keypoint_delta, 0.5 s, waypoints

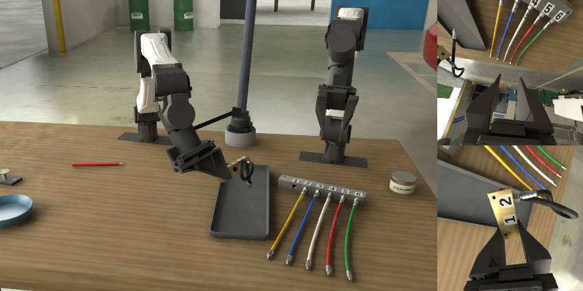R 18 462 906, 46 86 -22, 31 -38 -87, 30. L 262 385 952, -17 77 -61, 97 3 -24, 36. Camera 1420, 0 40 92, 100 -1 0

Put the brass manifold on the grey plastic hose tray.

R562542514414514550394552559 L501500500496500501504500498
